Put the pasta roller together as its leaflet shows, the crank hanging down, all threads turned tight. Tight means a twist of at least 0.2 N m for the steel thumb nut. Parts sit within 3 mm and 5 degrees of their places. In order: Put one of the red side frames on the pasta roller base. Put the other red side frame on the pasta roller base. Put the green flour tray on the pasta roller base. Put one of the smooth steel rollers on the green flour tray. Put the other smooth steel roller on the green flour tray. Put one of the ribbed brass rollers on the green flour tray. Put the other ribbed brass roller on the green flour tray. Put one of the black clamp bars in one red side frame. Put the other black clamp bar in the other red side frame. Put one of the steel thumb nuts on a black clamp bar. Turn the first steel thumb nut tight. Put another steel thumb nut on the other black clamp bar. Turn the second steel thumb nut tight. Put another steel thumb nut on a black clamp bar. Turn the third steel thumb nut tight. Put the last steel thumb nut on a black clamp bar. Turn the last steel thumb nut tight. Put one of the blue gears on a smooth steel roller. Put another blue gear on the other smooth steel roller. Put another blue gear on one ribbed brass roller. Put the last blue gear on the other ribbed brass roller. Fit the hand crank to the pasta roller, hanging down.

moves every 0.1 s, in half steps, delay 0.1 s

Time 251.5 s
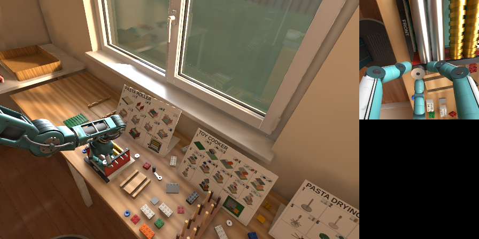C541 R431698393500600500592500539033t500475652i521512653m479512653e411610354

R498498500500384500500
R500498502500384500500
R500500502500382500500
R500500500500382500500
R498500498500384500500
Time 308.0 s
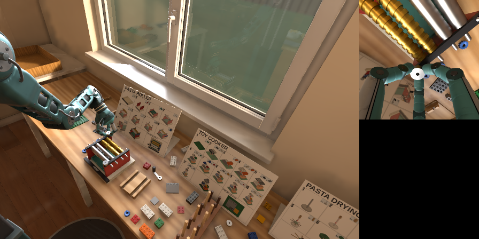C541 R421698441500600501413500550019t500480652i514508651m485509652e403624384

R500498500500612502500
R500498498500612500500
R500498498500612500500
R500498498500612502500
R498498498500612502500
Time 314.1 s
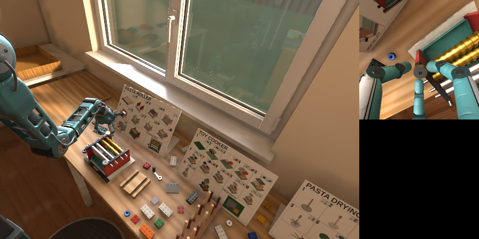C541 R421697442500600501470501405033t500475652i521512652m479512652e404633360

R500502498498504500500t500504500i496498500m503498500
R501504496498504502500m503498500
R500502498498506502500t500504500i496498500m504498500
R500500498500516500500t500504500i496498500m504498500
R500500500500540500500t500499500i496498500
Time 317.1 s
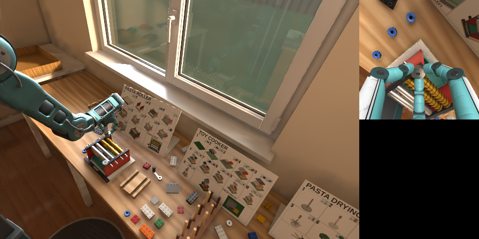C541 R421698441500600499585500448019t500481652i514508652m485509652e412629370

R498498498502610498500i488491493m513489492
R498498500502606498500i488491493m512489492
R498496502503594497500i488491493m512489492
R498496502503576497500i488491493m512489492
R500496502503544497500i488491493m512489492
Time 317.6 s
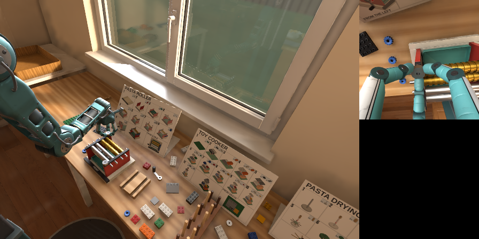C541 R421698441499600499507499400019t500481652i514508651m485509651e406633360

Ri488491493m512489492
Ri488491493m512489492
Rt500510496i494494496m507492495
Ri494494496m507492495
Ri494493496m507492495
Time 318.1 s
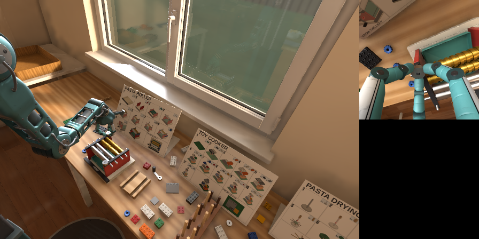C541 R421698441500600500495500400020t500481652i515509652m485509652e405633360

Ri493493496m508491495
R501494504i493493496m508491495
Rt500510495i493493496m508491495
R502494502t500511495i492492495m509490494
Rt500512494i490491494m511489493
Rt500513494i488490493m513488492
Ri488490493m513488492
R500500500500500500500i489490493m512488492
Ri489490493m512488492
Rt500514493i489490493m512488492
Ri489490493m512488492
R500498500t500510496i492493496m509491495
R500496502t500503499i498498499m503497499
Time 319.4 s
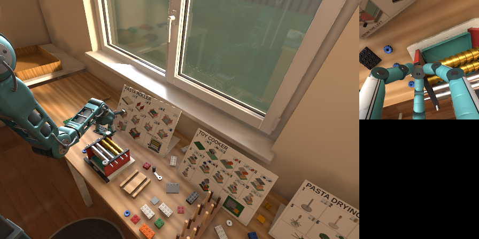C541 R421698441500600499495499400019t500481652i515508652m485509652e405633360

R501494504502490500500t500499500i501500500m499500500
R502494502502458500500t500499500i501501500m499501500
R502496502500426500500t500498499i501501499m499501499
R500500500500404500500t500497500i501501499m499501499
R500502500500392500500t500497500i502501499m497501499
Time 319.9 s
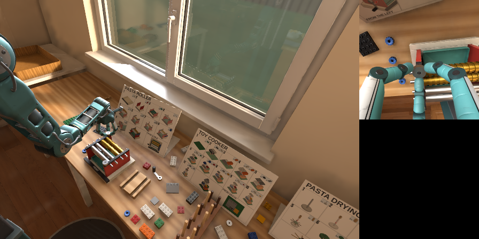C541 R421697441500600500542500409025t500478652i517510652m482510652e408632363

R502500502500386500500
R502500502500384500500
R500500502500382500500t500499500i502501501m499501501
R500500502500382502500i502501501m499501501
R500498500500384502500i502501501
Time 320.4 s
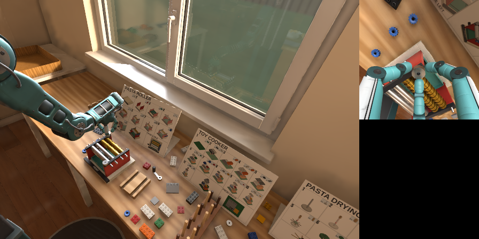C541 R421697442500600501600500495030t500476652i520511652m479512652e416624380

R500498500500384500500
R500500500500384498500
R500500500498382498500
R498500502498382500500
R498498502500382500500
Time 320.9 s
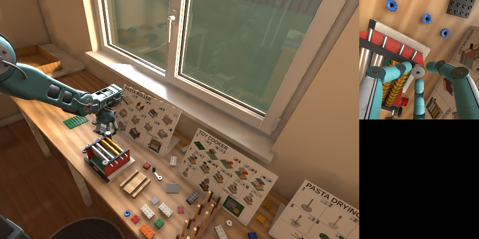C541 R421697442500600501559499580031t500476652i521512652m479512652e416615395

R498498500500384500500
R498500500500384498500
R498500500500382498500
R500500500500382498500
R500500498500384498500
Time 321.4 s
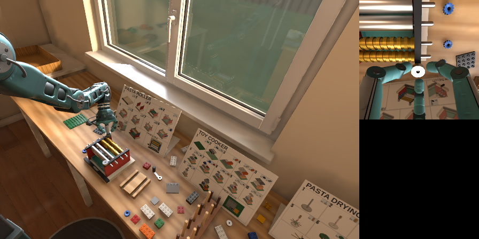C541 R421697442499600501446499584031t500476652i521512652m479512652e406617395

R498500498500384498500
R500500498500384500500
R500500498500382500500
R500500498500382498500
R498500498502384498500
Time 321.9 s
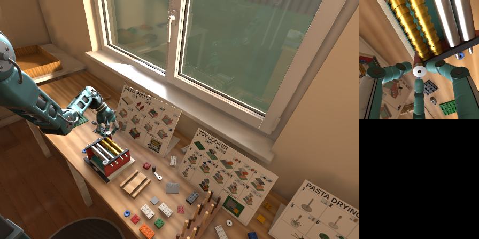C541 R421697442499600500400499490031t500476652i521512652m479512652e402628375

R498500498502386500500
R500500498502388500500
R502500500502394498500
R502500500502402498500
R502500500502428498500
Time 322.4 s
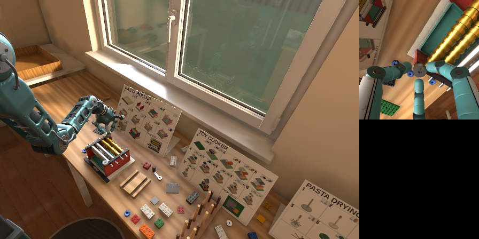C541 R421697442500600500448500415031t500476652i521512652m479512652e404632362

R502500500502466500500
R502500500500492500500
hold
hold
hold
hold
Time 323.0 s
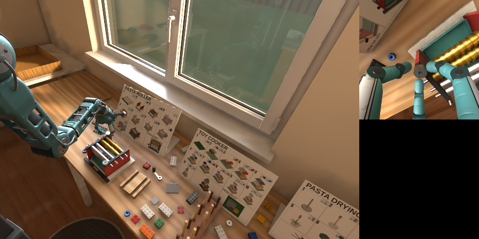C541 R421697442500600501469501405031t500476652i521512652m479512652e404633360

R498504498
hold
R498502498
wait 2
R500502500498502500500t500501500i499499500m501499500
R500502500498504500500t500504500i496498500m504498500
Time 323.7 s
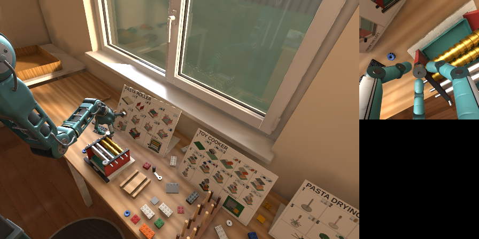C541 R421698441500600501469501405031t500476652i521512652m479512652e404633359

R500502500500506500500
R500500500500510500500t500504500i496498500m504498500
R500500500500516500500t500504500i496498500m504498500
R500500500500498500500t500499500i496497500m504498500
Rt500501499i498499499m502499499
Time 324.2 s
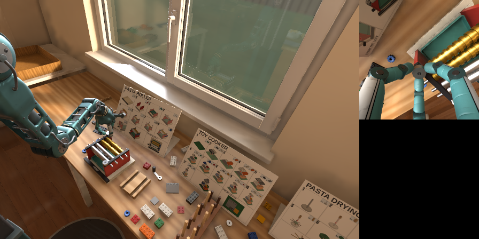C541 R421698441500600500461500408023t500480653i517510653m483510653e404633360

Rt500503498i495497497m504498497
hold
Rt500503499m504498498
R500500500500504500500t500507498i491495496m509495496
R500500500500530500500t500515494i481489489m519489490
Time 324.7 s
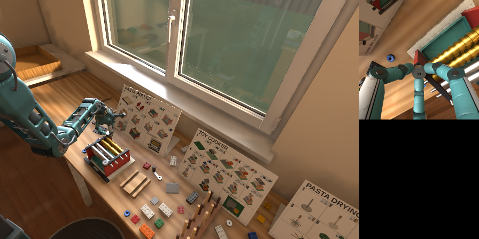C541 R421698441500600500465500406021t500480652i516509652m484509652e404633360

R498500500500562500500t500521489i474485482m526485483
R498500500500586500500
R498500500500598500500m524486484
R498498500500608500500
R498498500500614500500t500519490
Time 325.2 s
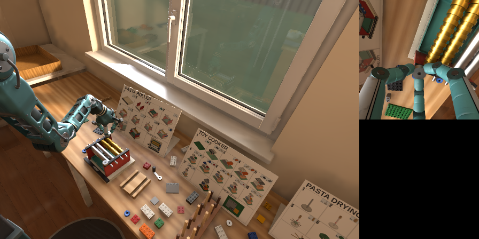C541 R421698441500600500419500442018t500482651i516509652m486508651e403631366

R498500502500616500500
R498500502498616500500
R498498502498616502500
R498498502500616502500
R500500502500616502500
